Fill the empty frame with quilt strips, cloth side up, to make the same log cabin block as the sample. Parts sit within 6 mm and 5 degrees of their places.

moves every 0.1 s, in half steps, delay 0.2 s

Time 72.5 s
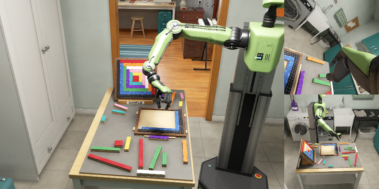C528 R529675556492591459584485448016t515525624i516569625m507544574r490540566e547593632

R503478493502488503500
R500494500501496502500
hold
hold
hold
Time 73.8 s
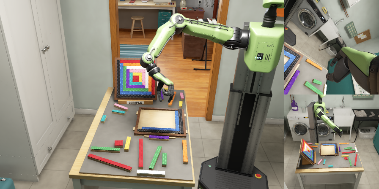C528 R531664552494592460595492469016t515525624i516569625m507544574r490540566e549584623

B548500500
B555500500
B556500500
B551500500
B542500500
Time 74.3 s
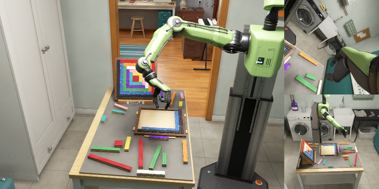C528 R524664532494592460595492469016t515525624i516569625m507544574r490540566e542584603

B530500500
B515500500
hold
hold
hold
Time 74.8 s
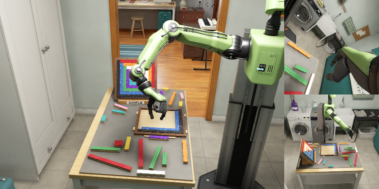C528 R518664512494592461595492469016t515525624i516569625m507544574r490540566e536584584

hold
hold
hold
R501506502e500508500
R502516503e500518500
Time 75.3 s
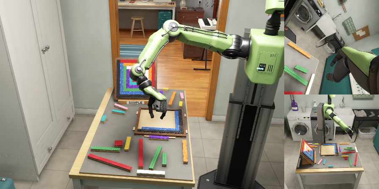C528 R518664513494592460595492469016t515525624i516569625m507544574r490540566e536584584

R500528500e500528500
R499538498e500538500
R499546498e500542500
R500552500e500546500
R502550499e500546500
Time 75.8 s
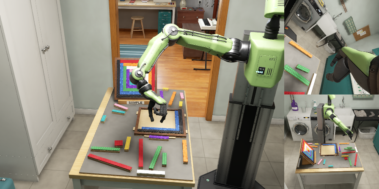C528 R518670513494592460595493469016t515525624i516569625m507544574r490540566e536590584

R502546499e500544500
R499544498e500542500
R499546498e500544500
R499544498e500544500
R499544498e500542500
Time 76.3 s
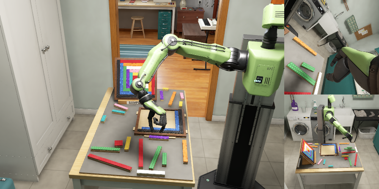C528 R518684514494591460595493469016t515525624i516569625m507544574r490540566e536603584

R501542497e500542500
R502546499e500544500
R500544500e500544500
R499544498e500544500
R499544498e500542500
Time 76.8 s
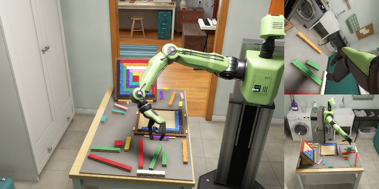C528 R518696514494592460595493469016t515525624i516569625m507544574r490540566e536616584

R499544498e500544500
R499546498e500544500
R502546499e500544500
R502540499e500542500
R499530498e500538500
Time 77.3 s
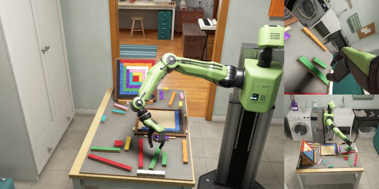C528 R518709514493591460595493469016t515525624i516569625m507544574r490540566e536628584

R499520498e500526500
hold
hold
hold
hold
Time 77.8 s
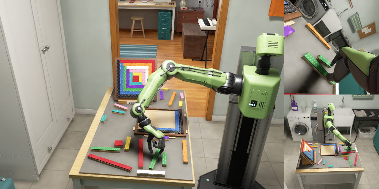C528 R518716513494592460595492469016t515525624i516569625m507544574r490540566e536636584

hold
R501518504504500502500
R502532506505500504500
R502534503503500505500
R501530502500500507500
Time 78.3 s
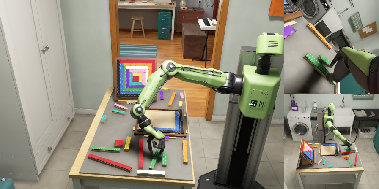C528 R518718514493592462595494469016t515525624i516569625m507544574r490540566e536637583

R501522502499500506500
R501516502498500504500
R502510499499500503500
hold
hold
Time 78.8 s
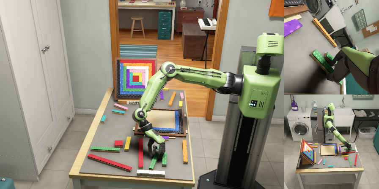C528 R518725515489592461595498469016t515525624i516569625m507544574r490540566e536638583

hold
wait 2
Rt500505500i500496500
hold
hold
Rt500504500i500496500
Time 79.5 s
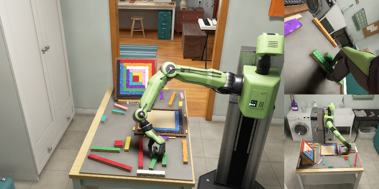C528 R518725514488592462595499468013t515527624i516567625m507544574r490540566e536638583

Rt500504500i500496500
Rt499500500i499500500
Rt500506498i500494498m500500499r500500499
R500500500t501512496i502488496m500500497r500500497
Rt502516495i503484495
Rm500500497r500500497
R500492500499500498500t501516495i502484495m500500497r500500497
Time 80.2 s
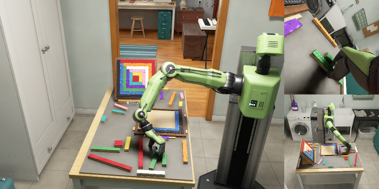C528 R518725514488592462595499469007t515531624i515563625m507544573r490540565e536638583

R500480500498500494500m500500497
R509466506497492488500t502516495m500500497r500501497
R525450517495480482500
R543450532495468474500m500500497r500501497
R564470549497458471500
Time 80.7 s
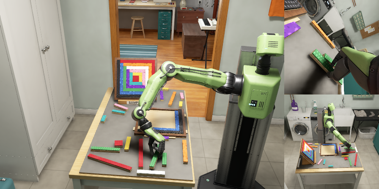C528 R519721515494592460595494471007t515531624i515563625m507544568r490540560e536638584

R572490558499454469500m500500497r500501498
R571502561502456470500
R560506554502464474500
R543504539501474480500m500501499r500501499
R527502523501486487500
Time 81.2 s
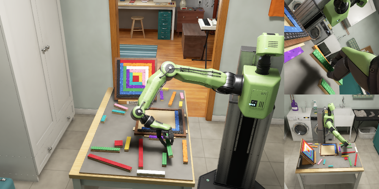C528 R537714527532587463594468507007t515531624i515563625m507544564r490542557e535639585

R511502509501494494500
hold
R500500500
hold
hold
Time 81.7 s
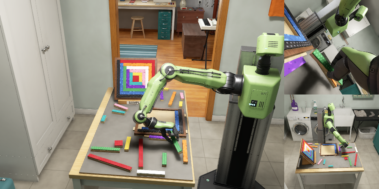C528 R543715533545583468589459519007t515531624i515563625m507545563r490543556e535640583

B499500499
B493500490
B481500473
B469501456
B460502443
R500496507 B456503437
B457503439
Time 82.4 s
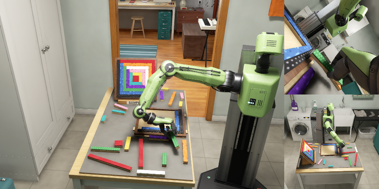C528 R542715548543584466590459512007t515531624i515563625m507545563r490543556e538640600

B462502447
B471501461
B482501476
R500502493
hold
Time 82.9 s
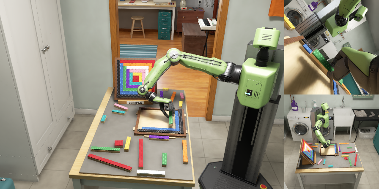C528 R545714597534583456591459493007t515531624i515563625m507545563r490543556e551640646

hold
hold
hold
hold
hold
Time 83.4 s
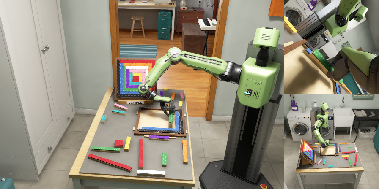C528 R545715599534583456591459491007t515531624i515563625m507545563r490543556e552640649

R501510497501500502500
R503522498501498504500
R503530498502498506500
R505532497502500506500
R508522494
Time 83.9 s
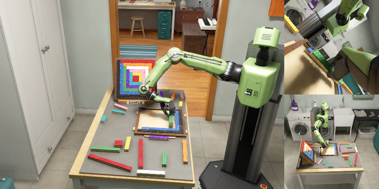C528 R545716599533584457591460491007t515531624i515563625m507545563r490543556e552641648

R513508494
R513500491
R509500489
R507500488499500503500
R502500489501500504500
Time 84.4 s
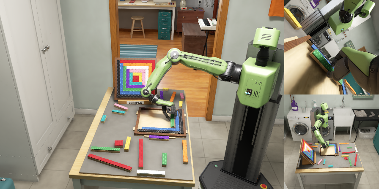C528 R548722597530585457592463491007t515531624i515563625m507545563r490543556e552641647

hold
R499500498
hold
hold
hold
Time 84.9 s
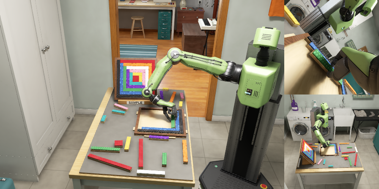C528 R548722595528586458593465491007t515531624i515563625m507545563r490543556e552640646

Rt500508498i501492498
Rt500499500i500499500
Rt500498500i500501500
Rt500498500i500503500
Rt500497500i500504500
Ri500504500
Rt500497500m500499505r500498504
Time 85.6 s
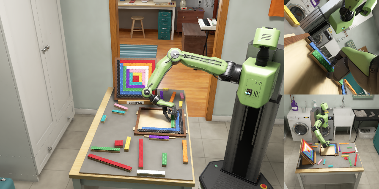C528 R548722595528586458593465491011t515529624i515564625m507545563r490543556e552640646

Rt500498500m499500506r500497506
Ri500501500m499500506r500498508
Rt500499500m499501504
R500492500499500498500m500500502r500500504
R500478500499500496500m500500502
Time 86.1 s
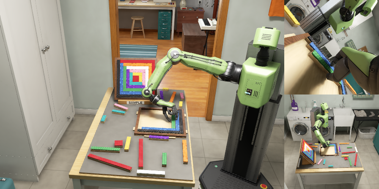C528 R548722595528586458593465491016t515525624i515569625m506545569r490540562e552640646

R479468502505510497500m500500502
R442462503516526502500m500500502r500500501
R413464507524542503500m500500502
R402470512528552506500
R399478514528558506500m500499501
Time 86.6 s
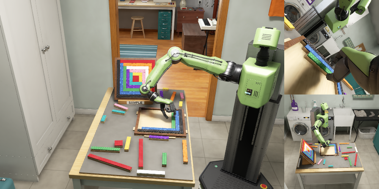C528 R542716596526588459591464481017t515525624i515569625m506545572r490540566e553639649

R403488516525562505500m500499501
R407496518522562505500
R409502522521562503500m500500501
R411504525518564502500
R411506525517564503500
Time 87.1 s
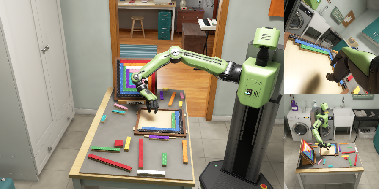C528 R515711601504597474567478429016t515525624i515569625m506543574r490540566e553640652

R414510526515564505500
R415512527513564506500
R417514531509564506500
R421514533507562507500
R433512530507552507500
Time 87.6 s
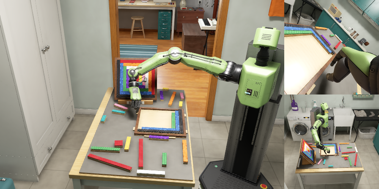C528 R490713609491599492513493401016t515525624i515569625m506544574r490540566e553642653

R453510519504536507500
R472506509502520506500
R489502505502508503500
hold
hold
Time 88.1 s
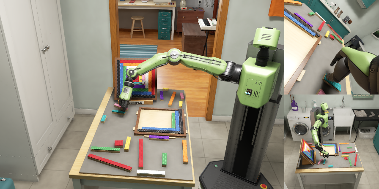C528 R475716617485599501472497404016t515525624i515569625m506544574r490540566e553643652

R501500497
B503500502
B513500507
B527500512
B540500513
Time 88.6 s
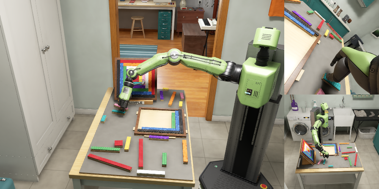C528 R474716616484599502472497404016t515525624i515569625m506544574r490540566e552643651

B549500516
B556500522
R502500499 B559500525
B559500526
B555500526
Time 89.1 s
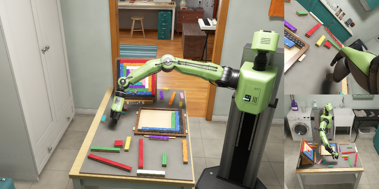C528 R465716583484599500479497402016t515525624i515569625m506544574r490540566e538643620

B548500523
B538499519
B526499513
R502496506 B513499507
hold
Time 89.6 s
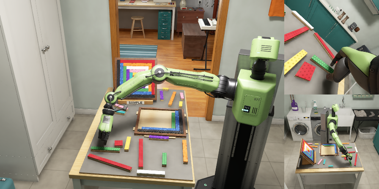C528 R453716533484599499490498401016t515525624i515569625m506544574r490540566e523643583

hold
hold
hold
hold
hold
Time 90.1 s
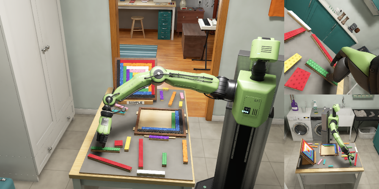C528 R452716529484599499491497400016t515525624i515569625m506544574r490540566e522643579

hold
hold
R503516505503500501500 B500500500
R504532509504502502500
R503534508502502503500
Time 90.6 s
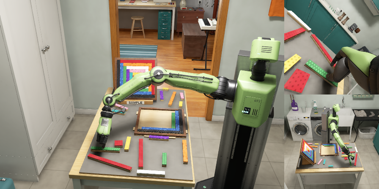C528 R453716528484599499491497400016t515525624i515569625m506544574r490540566e522643578

R502528503502500506500
R503522501502500506500
R502518499503500505500
R500510500
hold
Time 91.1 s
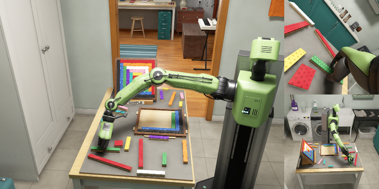C528 R453724530480598501490499400016t515525624i515569625m506544574r490540566e522645580

hold
Rt500504500i500496500
Ri500495500
Rt500504500i500495500
Rt500504500i500495500
Rt500504500i500495500
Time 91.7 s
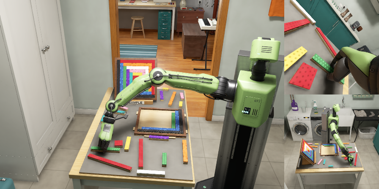C528 R453725530479598502490500400012t515528624i515567626m506544574r490540566e522645579

Rt500499500i500499500
Rt501506498i501493497m500500499r500500499
Rt501513496i502487495m500500497r500500497
Rt502517494i503484494
Ri502485495m500500497r500500497
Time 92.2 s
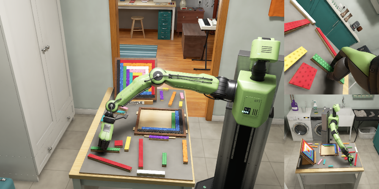C528 R453725530479598502490500400009t515529624i515563625m506544574r490540566e522645579

Rt501516495m500500497r500500497
Rm500500497
Rm500500497r500500497
hold
R502494499m500500497r500501497
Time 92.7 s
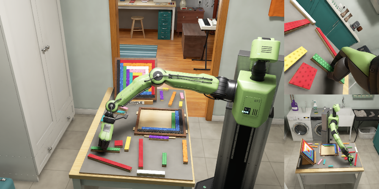C528 R453725530479598502490500400007t515531624i515562625m506544569r490540561e522645579

R502486499e499488503
R500478500e499480503
R501470502m500500497r500501498e499472503
R503460501e499462503
R502454499e501456502
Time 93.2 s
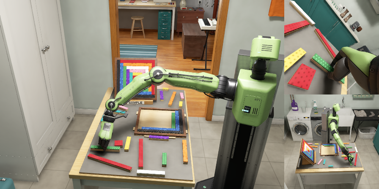C528 R453722530479598502490500400007t515531624i515562625m507544566r490541558e522643579

R502448499m500501499r500501499e500456500
R500444500e500456500
R501448502e500456500
R503454501e501458502
R503454501e501456502
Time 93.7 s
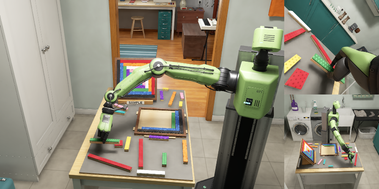C528 R453709530480598502491500400007t515531624i515562625m507545563r490543556e522631579

R503454501e501458502
R503454501e501458502
R503454501e501458502
R503454501e501458502
R503454501e501458502
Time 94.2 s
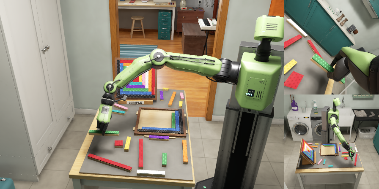C528 R453698530480598502491500400008t515531624i515562625m507545563r490543555e522618579

R503454501e501458502
R503454501e501458502
R503454501e499458503
R503452501e501456502
R503454501e501458502
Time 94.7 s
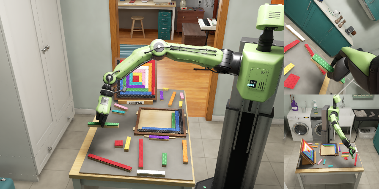C528 R453685530480598502491500400008t515531624i515562625m507545563r490543555e522606579

R503454501e501458502
R503454501e501458502
R503452501e501456502
R503454501e501456502
R503454501e501458502
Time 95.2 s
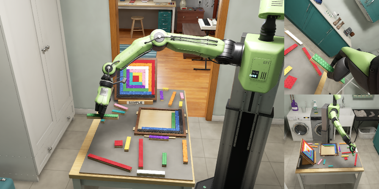C528 R453672530480598502491500400008t515531624i515562625m507545563r490543555e522593579

R503456501e499458503
R503460501e499458503
R503468501e499462503
R503478501e499474503
R502488499e499488503
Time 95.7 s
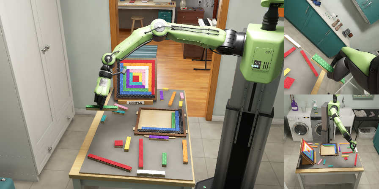C528 R453660530480598502491500400008t515531624i515562625m507545563r490543555e522581579

hold
hold
B498500500
R500496500 B489500500
B475500500
